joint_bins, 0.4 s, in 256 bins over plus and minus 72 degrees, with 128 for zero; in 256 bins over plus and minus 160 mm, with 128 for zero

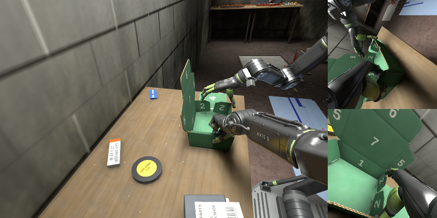R joints 22 22 -39 118 -1 -86 46, 479 -109 876, 17 1 -99, 98 -4 17, 96, tips 14 -27 115, 21 119 115, 4 120 116, -12 121 112, -29 118 92. L joints 79 49 -109 107 73 -21 -34, 468 110 854, 41 -3 -91, -2 100 -5, 16, tips 13 -33 122, 23 -65 124, 6 -63 124, -10 -43 56, -22 -41 51. Torso joints 444. Base. Camera 472 654 1356, 28 -78 -56, -95 -30 -6

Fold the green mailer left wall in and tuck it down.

129 128 128 127 128 128 128 255 129 129 128 128 128 128 128 128 128 128 128 128 128 128 128 100 135 158 117 202 124 39 1 128 129 129 128 128 128 128 129 127 128 128 128 128 128 128 128 128 128 128
